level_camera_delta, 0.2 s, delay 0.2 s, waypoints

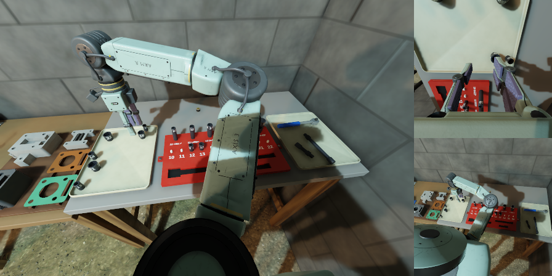R -266 359 400, 1 100 -1, -13 1 99, 44. Base. Camera 459, 0 73 69, 100 0 0

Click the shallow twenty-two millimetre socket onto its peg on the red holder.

R387514519501500501500 B500500500
